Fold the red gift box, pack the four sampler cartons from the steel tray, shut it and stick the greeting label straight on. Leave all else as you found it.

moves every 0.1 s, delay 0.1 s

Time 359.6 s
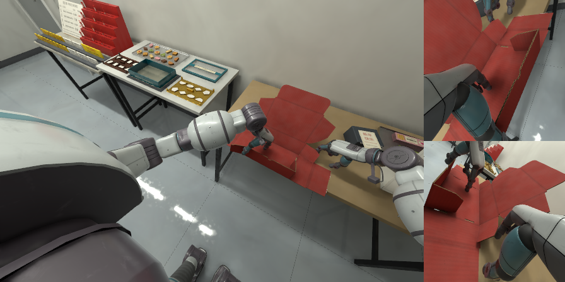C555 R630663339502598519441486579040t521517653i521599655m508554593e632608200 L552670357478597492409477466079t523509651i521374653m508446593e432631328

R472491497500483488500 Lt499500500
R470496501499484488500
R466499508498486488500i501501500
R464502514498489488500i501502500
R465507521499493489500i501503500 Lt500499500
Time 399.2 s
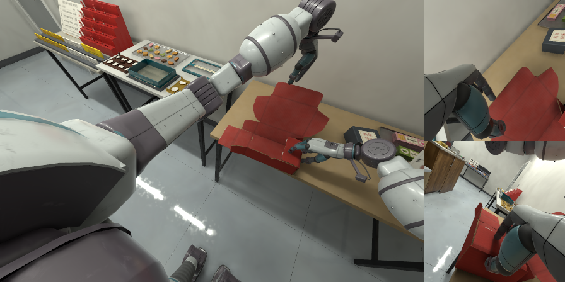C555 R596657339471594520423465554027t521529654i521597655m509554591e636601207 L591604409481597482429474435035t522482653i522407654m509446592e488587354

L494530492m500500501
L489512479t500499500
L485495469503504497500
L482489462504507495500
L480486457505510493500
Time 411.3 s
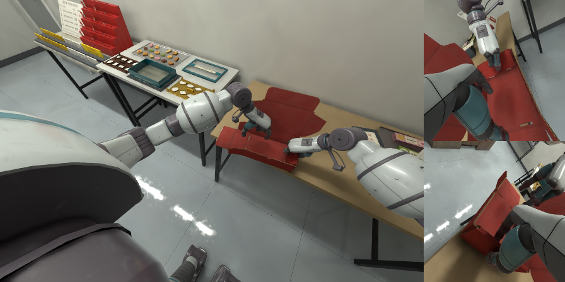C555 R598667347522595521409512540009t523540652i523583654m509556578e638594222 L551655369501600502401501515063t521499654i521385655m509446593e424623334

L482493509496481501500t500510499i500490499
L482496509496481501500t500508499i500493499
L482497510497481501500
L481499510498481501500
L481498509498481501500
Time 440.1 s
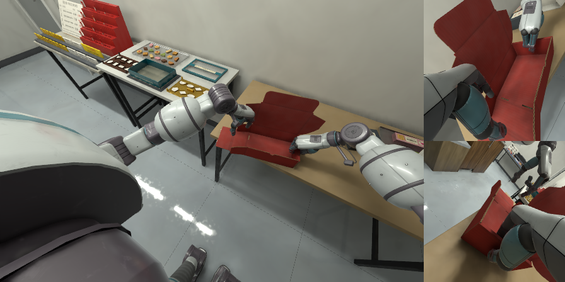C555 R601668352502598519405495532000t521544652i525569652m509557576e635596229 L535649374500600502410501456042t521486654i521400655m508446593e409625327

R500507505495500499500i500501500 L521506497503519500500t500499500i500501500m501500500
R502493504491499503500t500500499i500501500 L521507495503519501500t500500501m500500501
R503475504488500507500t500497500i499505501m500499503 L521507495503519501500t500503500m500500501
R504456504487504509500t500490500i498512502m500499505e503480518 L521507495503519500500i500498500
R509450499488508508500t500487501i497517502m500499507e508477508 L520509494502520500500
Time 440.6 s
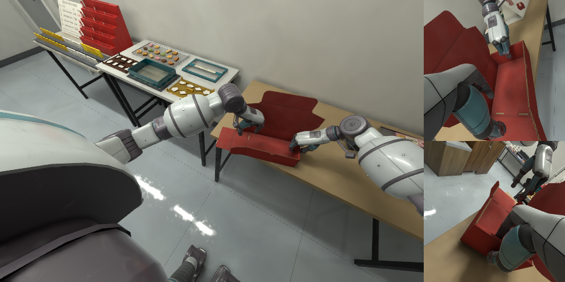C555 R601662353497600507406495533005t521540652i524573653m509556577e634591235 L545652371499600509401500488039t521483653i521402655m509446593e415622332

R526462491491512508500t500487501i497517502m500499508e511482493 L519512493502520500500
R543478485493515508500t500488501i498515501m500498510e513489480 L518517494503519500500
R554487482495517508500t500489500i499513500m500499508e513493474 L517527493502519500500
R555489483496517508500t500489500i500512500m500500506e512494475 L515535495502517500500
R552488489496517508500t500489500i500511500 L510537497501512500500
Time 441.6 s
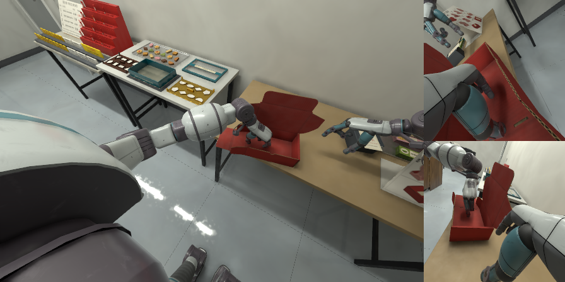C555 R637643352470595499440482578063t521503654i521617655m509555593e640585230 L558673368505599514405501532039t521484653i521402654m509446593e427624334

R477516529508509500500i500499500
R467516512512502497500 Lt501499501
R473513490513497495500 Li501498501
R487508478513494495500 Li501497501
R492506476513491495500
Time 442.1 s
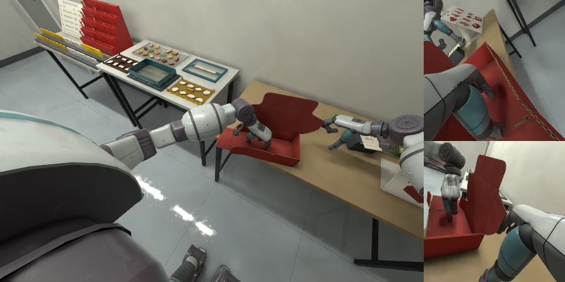C555 R627648360471595513448472581068t521498653i521618655m509555593e638591225 L558673368505599514405501531039t521483653i521402654m509446593e427624334

R490507480512488495500e501509474 Li501497501
R487505487512487492500e500506482
R485503493512488490500i502499500e500505485 Li501496501
R483501498512491488500e500504486
R482500501513493487500i503499500e500503487 Li501496501
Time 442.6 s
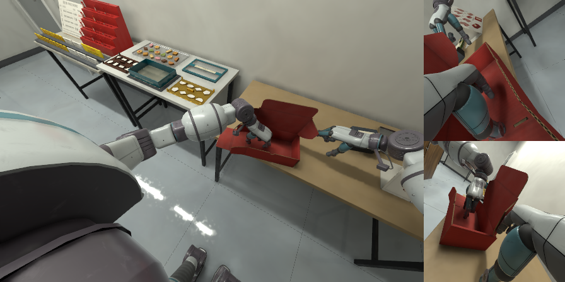C555 R622650351480593530431465563068t521498653i520618655m509555593e639596212 L558673368505599514405501532039t521483653i521402655m509446593e427624334

R481497506513493486500e500502490 Lt502499500i501495501
R481495511512494486500e500501496
R480495515510496485500i501503500
R481494519509498485500
R483495523507499487500i500504499 Li501494500
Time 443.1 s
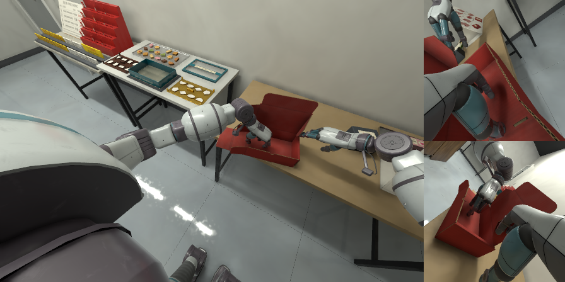C555 R613649355499588547417473549067t521498653i522615655m509555593e639597208 L558673368506599514405501532039t521483653i521402655m509446593e427624334

R486497527504500491500
R492499531i500505499
R497501529i499505499
R500501519i499505499
hold
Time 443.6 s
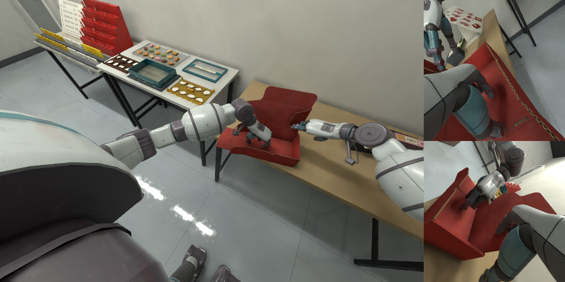C555 R608647368510584553414481547068t521498653i522618654m509555593e637597219 L558673368505599514405501532039t521483653i522401654m509446593e427624334

hold
Ri499502500 Li500494501
Ri499501500
R502503503i499500500 Lt502500501
R502503504i499499500
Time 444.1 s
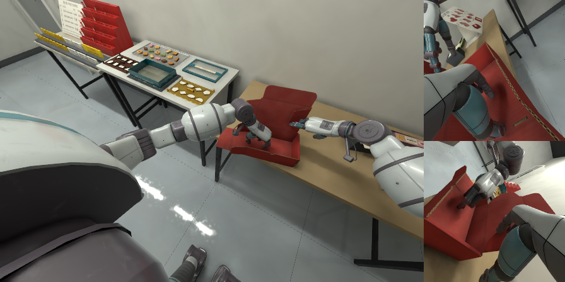C555 R608646368510584553414481547069t521498653i522620654m509555593e637597219 L558673368506599514405501532039t521483653i521401655m509446593e427624334

hold
R502503503i499498501
R502503503500501499500 Lt502501500
Ri499497501
Ri499497500 Li500493500
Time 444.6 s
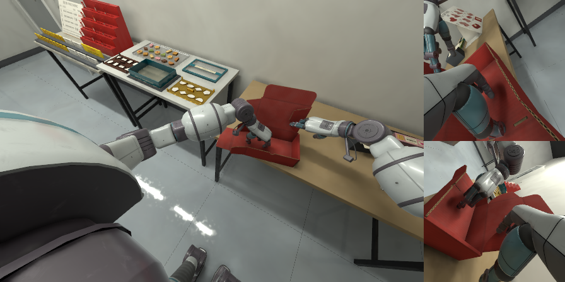C555 R608646369511584554414481547069t521498653i521620655m509555593e637597220 L558673369506599514405501532039t521483653i521402655m509446593e427624334

R502502497t500501500i499498500 Lt502501500
R500500478498500501500t500505500i500496500e509492480
R500497459496499502500t500508500i500493500e514487464 L499513500
R506496448493497502500t500510500i500491500e516484460 L498502500
R507498452491495501500t500510500i500490500e512484468 L495489502501500502500t502502500i500493500
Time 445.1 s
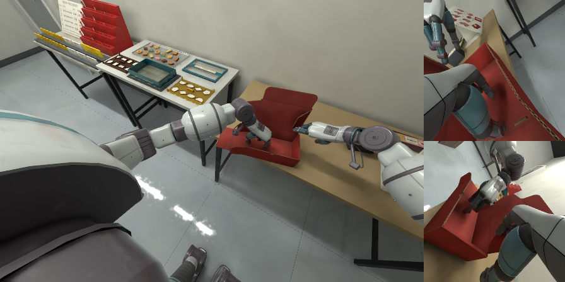C555 R607645357510586551414482547059t521504654i521612655m509555593e640594212 L557673368505599514405501532039t521482653i521401655m509446593e427624334

R496499473490494501500t500510500i500490500 L484475509504500502500
R480499494491494500500t500499500i501500500 L471467516507500503500t499500500i500502500
R467503506491495500500t500508500i501492500m500500498 L456479513505500503500i500506500
R465505509491495500500t500499500i500498500m499500500 L450490510502500503500
R466503511491495500500t500503500i500496500m500500501 L447495506t499500500
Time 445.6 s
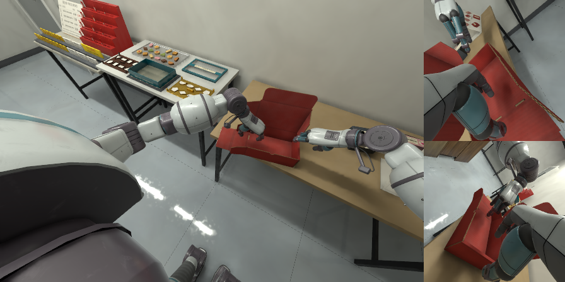C555 R598645348505593537409488540042t521515654i522600655m509555592e641591211 L541661373501598522405494532041t522484653i521399655m509446593e412617337

R468508510491495499500t500504499i500495499m500500501 L447499502499500502500
R471514511491495499500t501517498i502483498m500500497e491502534 L447502501499500503500i500501500
R475521510492496500500t500501500i500501500m500499500 L448502498498500503500
R482527510492497500500m500500501 L452502489
R487532508493497499500m500500502 L457503477498499502500
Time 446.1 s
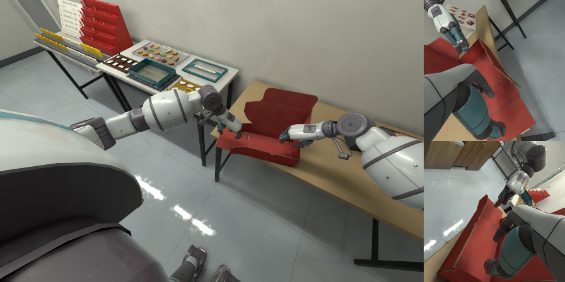C555 R585653353503597524406495534035t521520653i522597655m509554592e636593227 L515661373498598520406492532040t521484653i521401655m509446593e389607332

R490533507494497499500 L466503463498499502500
R492535506494498499500 L476503455498500502500
R495537504 L488504451498500502500
R497537501e490512506 L502505454498500502500
R499533499e493510501 L523505463
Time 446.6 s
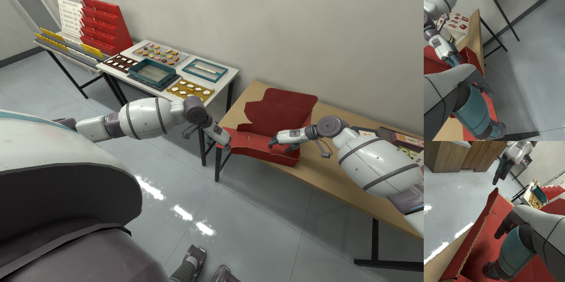C555 R582669356503599516405498532039t521517653i522599655m508554593e631598235 L504662354495598519406490531040t521484653i521401655m509446593e376601326

R500525500 L535504474
R501517499 L527502487
hold
L502502503499500500500
hold
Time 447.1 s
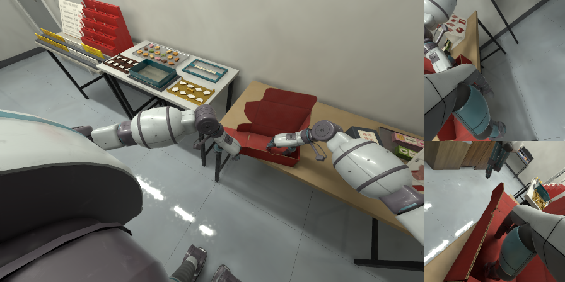C555 R581673357505598517405499532040t521517653i521600654m508554593e629600237 L514663345494598518406489531040t521484653i521401655m509446593e384610327

hold
Ri501500500
hold
L502499503
Rt502501501i501500501 L502499504
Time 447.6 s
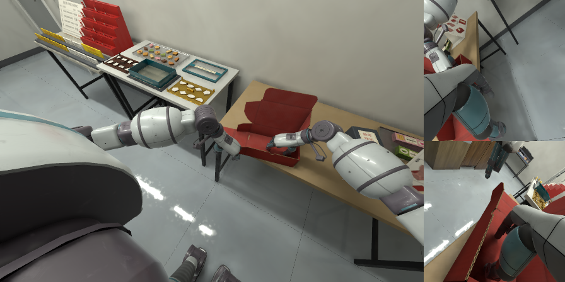C555 R581673357505599516405499532040t520516653i521599654m508554593e629600237 L514663345495598517406489532040t521484653i521401655m509446593e384610327

L502499503
hold
hold
L502501504
R502515499 L507501513500499500500
R502514499t502501500 L512501524
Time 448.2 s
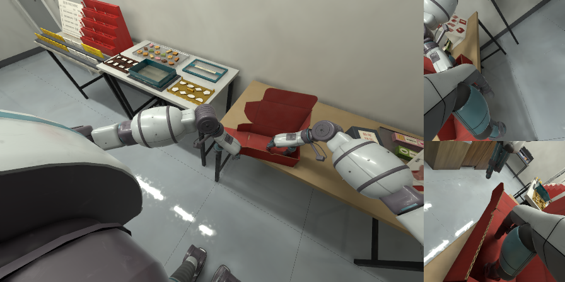C555 R582673357505598517405499532040t521517653i521599655m508554593e630600237 L515663347495598517406489531040t521484653i521401655m509446593e385610327

L508500532
L500500535
R501513499t502501500 L500500535
L506501535
L516501532
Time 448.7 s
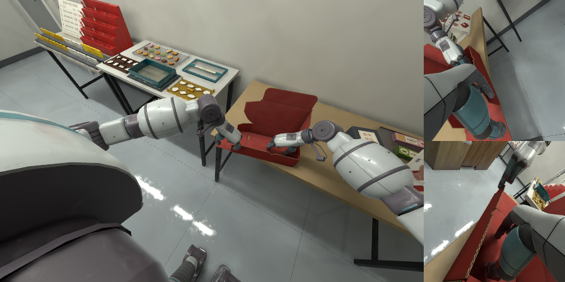C555 R582673357505598517405499532040t521517653i521599655m508554593e630600237 L517662363495598517405490531040t521484653i521401655m509446593e391610332

L523501528
L529501521
L533501515
L535501505
Rt503501501 L536501497
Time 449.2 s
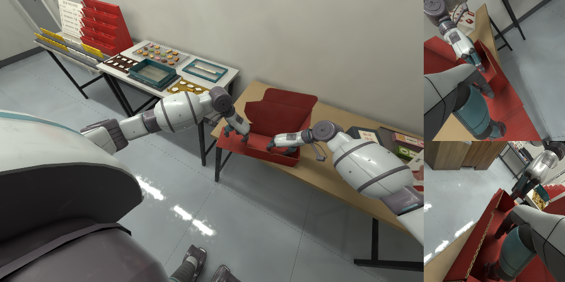C555 R581673357504598517405499532040t521517653i521599655m508554593e629600236 L531662371495598517405490531039t521484653i522402655m509446593e406614337

L533501489i499499500
L528502482
L521501481i500498500
L515501481
Ri501499500 L509501480
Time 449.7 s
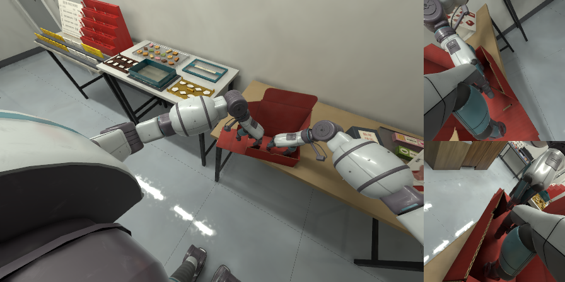C555 R581673357505598517405499532040t521517653i521599655m508554593e629600237 L543662364494598517405489531040t521484653i521401655m509446593e416618337

L506502481
L504502488
Rt502501500
hold
hold
hold
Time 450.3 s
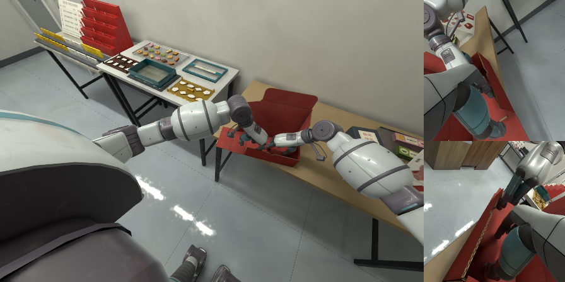C555 R581673357505598517405499532040t521516653i522599655m508554593e629600237 L545662358495598517405490530040t521484653i521401655m509446593e417620335

L499501504i501500500
L490501520499500499500
Ri500499500 L480500537499499497500
L467501541499497495500
L461502532498494494500
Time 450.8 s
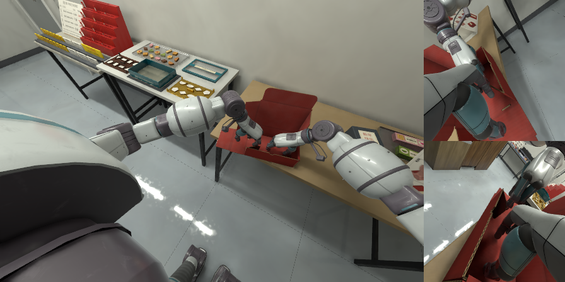C555 R581673357505598517405499532040t521517653i521600655m508554593e629600236 L538662368498599516404494529040t521484653i522400655m509446593e410617336

L459504524498489493500
L463503521497485491500
Rt503501500 L469504522496483492500
L475504526495483493500
Rt504501501 L480504530495482494500
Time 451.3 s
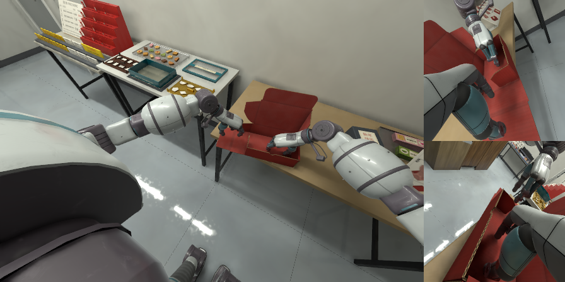C555 R582673357505598517405499532040t521516653i521599654m508554593e630600237 L521663380508599510400508504040t521484653i522400655m509446593e391613329

L483505534495482494500
L491505541495485495500
L501505549494488495500
L516505550495491496500
L527505543496494497500
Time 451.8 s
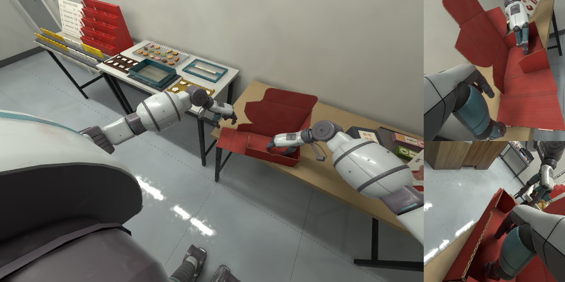C555 R582673357505598517405500532040t521516653i521599654m508554593e630600237 L519664401516599503404516479040t521484653i522400655m509446593e395615330

L537504520
L537502498501500500500
L518501481505504501500
L495500474508508501500
L485500471509512502500
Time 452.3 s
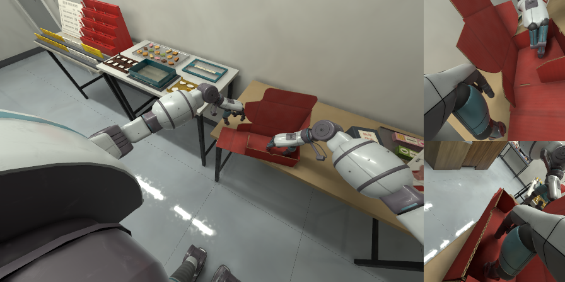C555 R581673357505599516405500532040t522517653i521600655m508554593e629600237 L529665400517598506403517482040t521484653i522400655m509446593e402618331

Rt503501500 L490500470509514504500
L500498473509515505500
L508498475509516507500
Ri501499501 L515498477509516508500i500501500
L520498480509516508500
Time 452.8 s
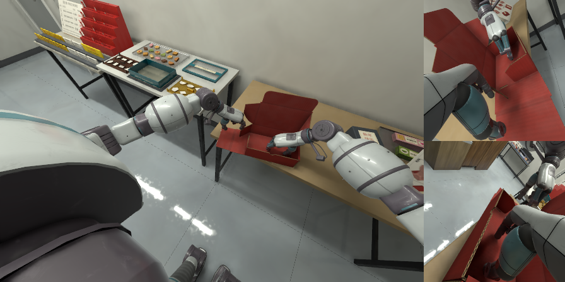C555 R581673357505598517405499532040t522517653i521599655m508554593e629600237 L529663387511597519401509510040t521484653i521401655m509446593e398615331

L526498483508514509500
L532497487508511509500
L538498492508507508500
L538499497507504507500i499499500
L533500503505502505500i499498500
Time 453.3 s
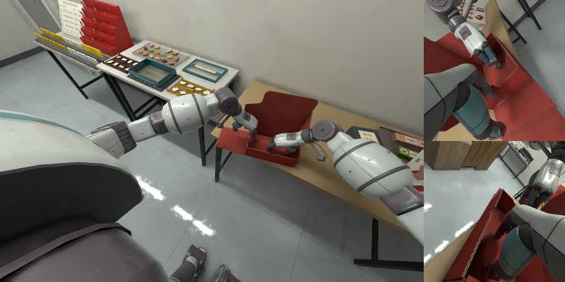C555 R581673357504598517405499532040t522517653i521599655m508554593e629600237 L544662381502595533404493527039t521484653i521402655m509446593e413617337

Ri501499499 L527501508504501503500
L521502513i500498500
L518502514
Ri500499500 L511502511
L502501503
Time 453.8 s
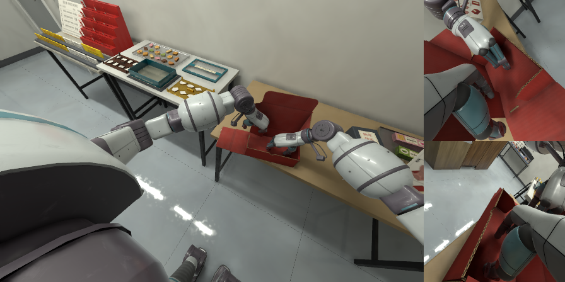C555 R581673357505598516405500532040t522517653i522600654m508554593e629600237 L554662385500593536404489528040t521484653i521401655m509446593e425618340

Ri500498501 L480500493500501498500
L459499486500503496500i500499500
L445500488502502496500
L441500493505499498500t500502500i500498500
L443500492509495499500t500505500i500495500e438489476
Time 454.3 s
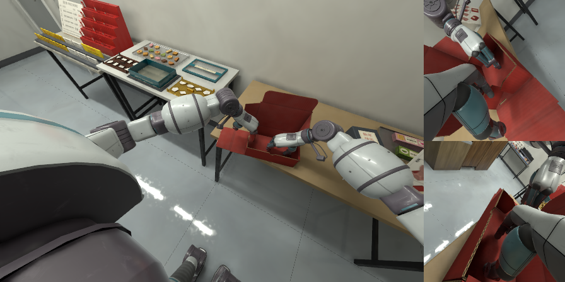C555 R582673357505598517405499532040t521516653i521599655m508554593e630600237 L535660381505592539404493529041t521484653i521400655m509446593e403614335

L447499485512492500500t500509500i500492500
L451500476515491500500t500511500i500490500
L454500471517490501500t500511500i500490500
L459507465517490502500t500511500i500490500
Ri501499500 L465512461516489502500t500509500i500491500e471515448
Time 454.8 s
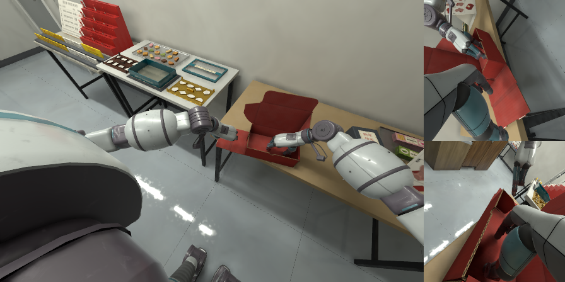C555 R581673357505598517405499532040t521516653i521599655m508554593e630600236 L509660370497579561401488511064t521499653i521385655m509446593e376611318

L471520457516489503500e481526439
L476528457515489503500
L485540471514490504500
L494550487511493504500
L501539498506496503500
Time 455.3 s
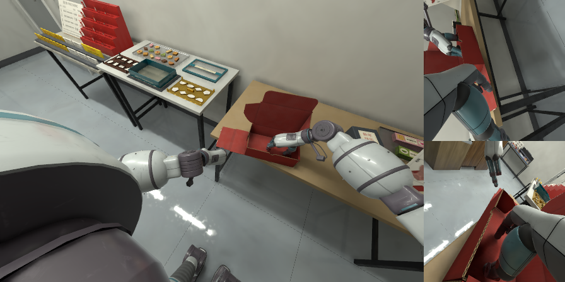C555 R582673357505598517405499532040t521517653i521599655m508554593e630600237 L497674355483562577402484491072t521505653i521379655m509446593e371625290

Ri501499500 L502519500
hold
Rt503502501 L500503500500500501500
hold
Ri500499500
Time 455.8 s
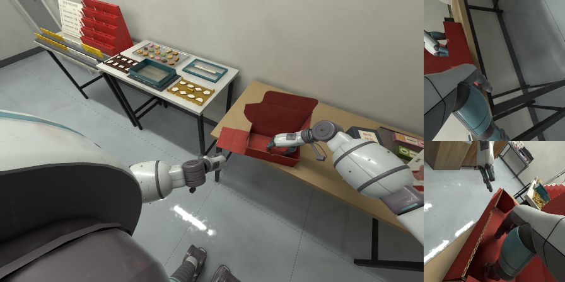C555 R582673357505598517405500532040t522517653i522599655m508554593e630600237 L497679354481560578402482489072t521505653i521379655m509446593e373627286

hold
hold
hold
L501502501
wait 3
Ri500498500 L505501514
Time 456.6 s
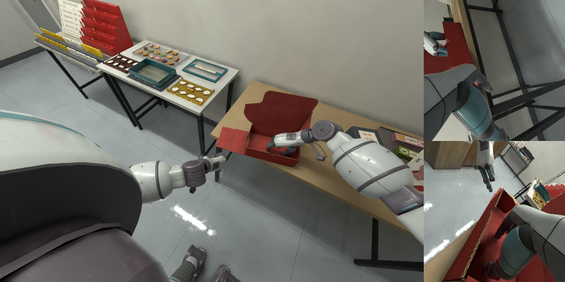C555 R581673357505598516405500532039t522517654i521599655m508554593e629600237 L497679354481560578402482489072t521505653i521379655m509446593e373628286

Rt503501500 L508498525
Rt504501500 L507488527
L504478517499500499500t500498500i500501500
L504469509498501497500t500497501i500503501
L506465505498503494500t500490502i500510502m500500497
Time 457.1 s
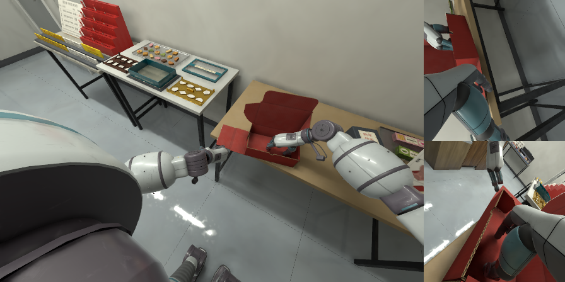C555 R581673357505598517405500532040t522517653i521599654m508554593e629600237 L500671362482561577402484490070t521503654i522380655m509446593e375626294

Rt504501500 L508468505497504493500t501480502i501520502m500501496
Ri501498500 L509475505495504492500t501478501i501521501m500500496
L512480505492505491500t501477499i501521499m500500496
L513482506490507490500t500483498i500515498m500500496
L515483507488508490500t499505498i497494498m500500505
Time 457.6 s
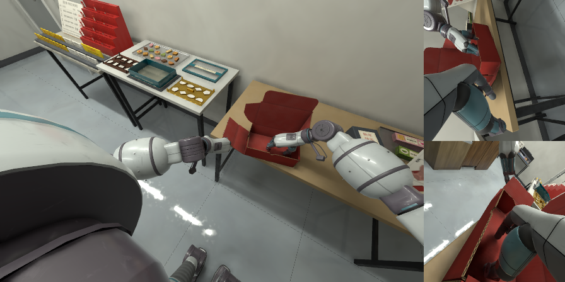C555 R581673357505598517405499532040t522516653i521599654m508554593e629600237 L506659363498570571400497500024t522473654i524412656m509446587e370616303

L516485508487509490500t499500499i497498498
L518487510486510490500t499503499i497494498
L518490511484511491500t500500499i498496499
Rt503502501i502499501 L519491513483511491500t500505500i498490500
L520493514483510492500t500502500i498492500
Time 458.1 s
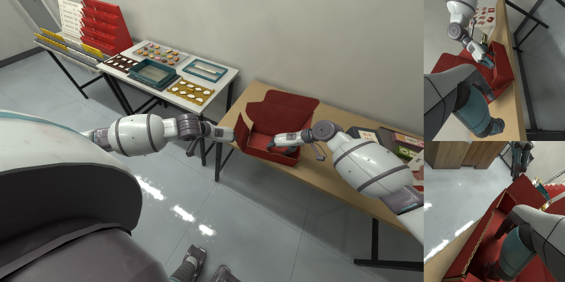C555 R582673357505598517405500532040t522516653i521599654m508554593e629600237 L514653365518583553402512515029t521477653i522408654m509446593e369604317

L521495515483510493500t500504500i498491500
L522496516483510494500t500501500
Rt504502500 L524496517483509495500t500505500i499491500
L527496517482509497500t500500501i499497500
L531496516482509498500t500498500i500501500
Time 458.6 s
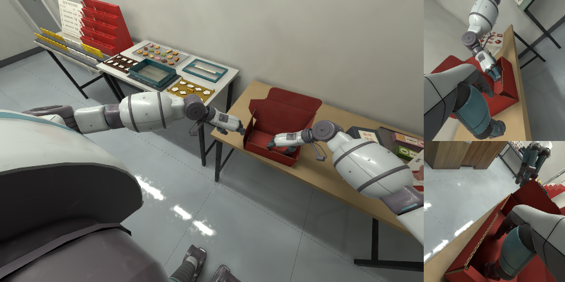C555 R582673357505598517405499532039t521517653i521599655m508554593e629600236 L526650371534592520408528527040t521482653i520397654m509446593e379594335

L534497513482509499500t501489499i502512500m500500498
L535500510484507501500t501479496i503521498m500500496
L535504506487505502500t502474494i503525496
L536516501491503503500t500507501i499495501m500500502
Ri503499500 L535529497495501503500t499512503i498490503
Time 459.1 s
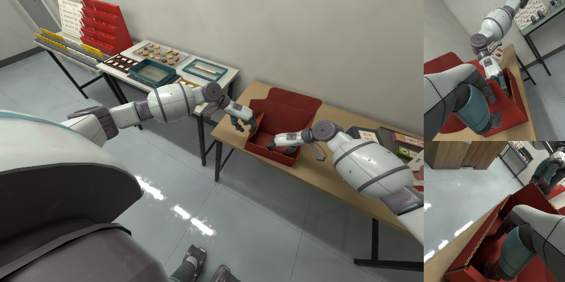C555 R582673357505598517405499532040t521517653i521599655m508554593e629600236 L543651373534594492411534530005t523461650i524424651m509446590e402604343

L527529496500500505500t499512503i498485504
L515521497505499508500i498492502
L507512499508498510500i499496501
L505511498509498510500t500497500i499500500
Ri501499500 L504512498510499511500t500498500i501504499
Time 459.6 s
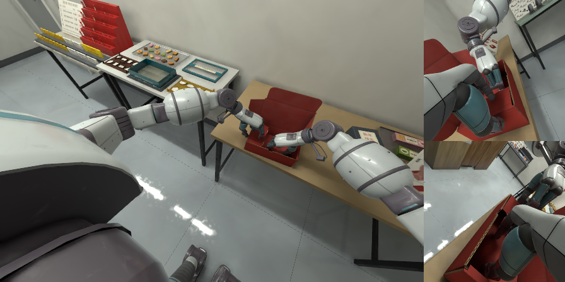C555 R582673357505598517405499532040t521517653i522599655m508554593e629600236 L550660372523597498407523530027t521474653i521408656m509446593e410606345

L503511498511499511500t500492499i501510498m500500499
L502512498511499511500m500500498
L501512498511499511500t501492499i501506499m500500497
L499512499511500510500t502492499e509496507
L499511499510501509500t502492499i500504500m500500498
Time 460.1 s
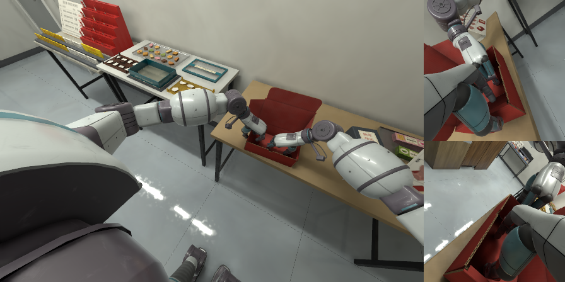C555 R582673357505598517405499532040t520517653i522599654m508554593e629600236 L550665372504598519405498531019t521470653i523415654m509446590e415603349

L498511499510501508500t502492499i501504500m500500498
L498510499510501508500t502493499i501506499m500500498
L497507500t502492499i501506499
L496505501502500501500t501492499i500507499m500500499
Ri501499501 L495504501500500499500t502491498i501507499m500500499
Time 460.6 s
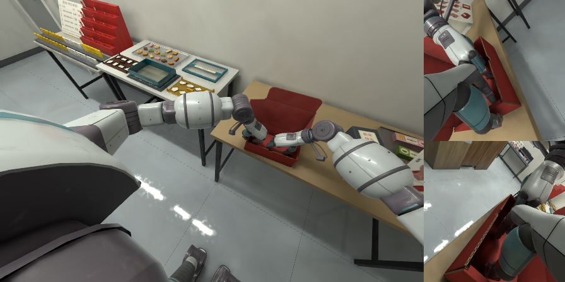C555 R581673357505598517405499532040t520517653i522599654m508554593e629600236 L548667372495595531406485531011t522464652i523419654m509446587e417603350

L495503501499500498500t501491498i501509498m500500499
L496503501t501492498i501511497m500500499
L497503501t502492498i502513497m500500498
Lt502491498i502514497
L498503501500500500500t502490497i502515496
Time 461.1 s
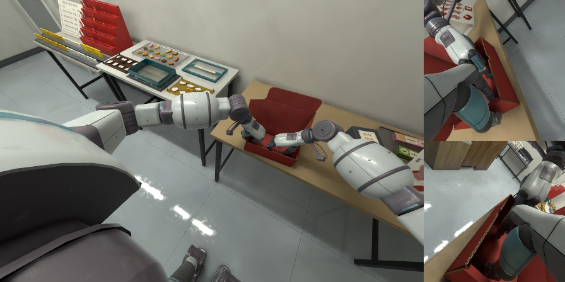C555 R581673357504598517405499532039t520517653i522599655m508554593e629600236 L547667372498595530406488531007t522460652i523419654m509446585e415603349

L497501501499500497500t502488497i502516496
Ri501499500 L496500501497500494500t502487497i502517496m500499499
L495499502495500492500t503486496i503518495
L496498502495500492500t503485496i503521494
Ri500499500 L496497503496500491500t503485496i504523493m500500499
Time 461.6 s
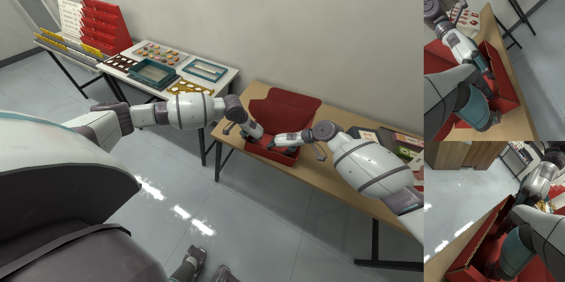C555 R581673357504598517405499532040t520517653i522599655m508554593e629600236 L546667372507597525405499531005t522458652i523420655m509445584e410603347

L496496503496500491500t503484495i504523492
L497497503497499494500t503482494i504524492m500500499
Ri500498500 L498497502498499497500
Lt503480493i504525491m500500499
L499498502t503479493i504526491m500500499
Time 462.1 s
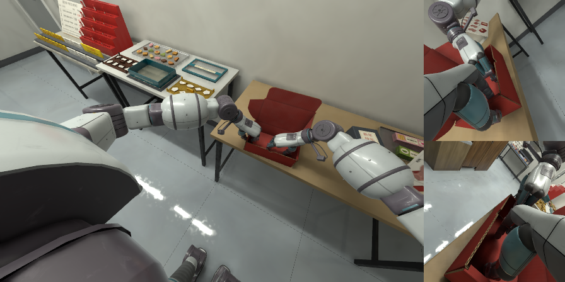C555 R581673357504598517405499531039t520517653i521600655m508554593e629600236 L546666372515597521405508531003t523457652i524422655m509445583e406603346

L499498502500500500500t503478492i504527490m500500498
Lt503477492i504527490
Lt503476491i505526490
Ri500498500 Lt502476491i504524490
Lt502475490i503522491m500499499
